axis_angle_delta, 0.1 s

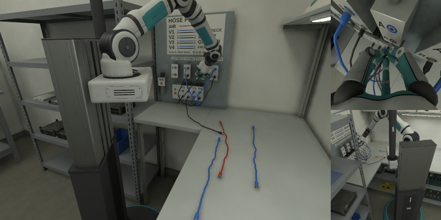R 487 570 269, -19 68 -71, 55 -53 -65, 10, tips 0 -13 147, 13 -4 147, 8 11 146, -8 11 146, -12 -4 146. Base. Camera 224 -713 530, 1 93 -37, 100 -2 -2

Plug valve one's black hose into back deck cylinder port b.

position: 0.1 0.3 0.0; rotation: 0.92 0.34 -0.20 0.1; gripper: 0.8; thumb: 0.0 0.1 0.0; index: 0.0 0.0 0.0; middle: -0.1 0.0 0.0; ring: -0.3 -1.3 -0.6; little: 0.6 1.2 -0.5
